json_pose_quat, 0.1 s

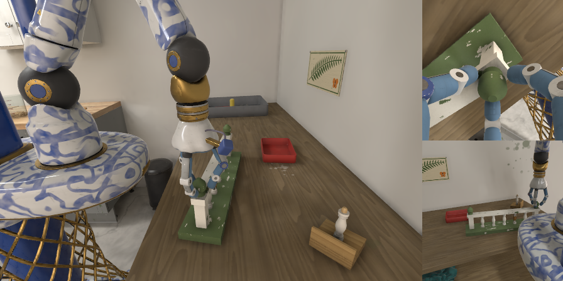R 391 -89 133, 0 0 -100, -98 -20 1, 35, tips 0 -26 147, 22 13 147, -22 13 147. Base. Camera 448 -472 391, -6 92 -38, 100 4 -6
{"arm": {"position": [0.391, -0.089, 0.133], "rotation": [0.003, 0.775, -0.633, -0.001], "gripper": 0.035, "thumb": [0.000, -0.026, 0.147], "index": [0.022, 0.013, 0.147], "middle": [-0.022, 0.013, 0.147]}, "base": [0.000, 0.000, 0.000]}

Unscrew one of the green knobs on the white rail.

{"arm": {"position": [0.391, -0.089, 0.134], "rotation": [0.006, 0.781, -0.624, 0.000], "gripper": 0.024, "thumb": [0.000, -0.021, 0.147], "index": [0.017, 0.011, 0.147], "middle": [-0.017, 0.010, 0.147]}}
